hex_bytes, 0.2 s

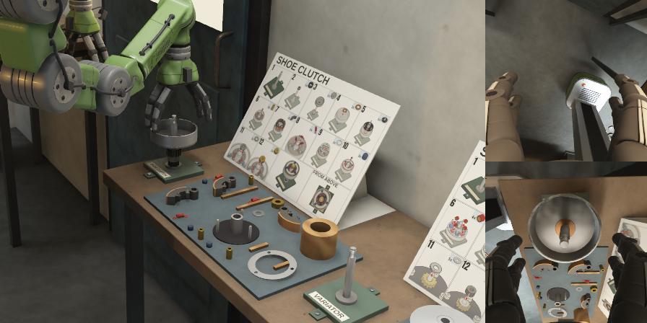R -118 621 1514, 3 100 -6, 82 1 58, 123, tips 18 -68 147, 18 71 147, -18 72 147, -18 -71 147. L -403 595 1815, 0 100 0, 82 0 -58, 126, tips 18 74 147, 18 -74 147, -18 -74 147, -18 74 147. Base. Camera 762, 2 43 90, 100 -5 0

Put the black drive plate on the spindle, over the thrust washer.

800800800800800800000800800800800800800800800800800800800800800800800800800000800800800800800800800800800800800800800800800
